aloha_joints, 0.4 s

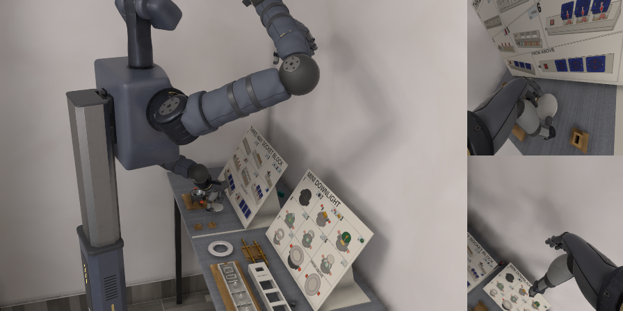R joints 126 43 -76 109 -94 97 -118, 475 -145 695, 15 1 -99, 99 6 15, 96, tips 15 -12 123, 21 106 124, 4 106 125, -13 107 122, -28 104 102. L joints 10 25 -64 103 -17 -87 96, 376 121 35, 0 -1 -100, -86 -51 0, 32, tips 16 -14 109, 16 -79 108, 6 -44 64, -10 -41 58, -22 -41 52. Torso joints 859. Base. Camera -387 -1243 1006, 47 77 -43, 86 -51 4
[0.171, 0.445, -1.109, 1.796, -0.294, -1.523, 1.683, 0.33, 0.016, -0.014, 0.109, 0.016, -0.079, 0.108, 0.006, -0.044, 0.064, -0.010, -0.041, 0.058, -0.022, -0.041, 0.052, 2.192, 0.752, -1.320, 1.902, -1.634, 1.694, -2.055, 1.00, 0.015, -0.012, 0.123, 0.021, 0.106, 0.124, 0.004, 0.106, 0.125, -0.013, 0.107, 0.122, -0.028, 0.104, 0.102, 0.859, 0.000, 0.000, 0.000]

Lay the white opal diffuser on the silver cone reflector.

[0.185, 0.457, -1.114, 1.844, -0.278, -1.566, 1.674, 0.18, 0.016, -0.020, 0.108, 0.017, -0.073, 0.107, 0.006, -0.045, 0.063, -0.011, -0.042, 0.056, -0.021, -0.041, 0.052, 2.193, 0.752, -1.320, 1.903, -1.633, 1.694, -2.055, 1.00, 0.015, -0.012, 0.123, 0.021, 0.106, 0.124, 0.004, 0.106, 0.125, -0.013, 0.107, 0.122, -0.028, 0.104, 0.102, 0.858, 0.000, 0.000, 0.000]
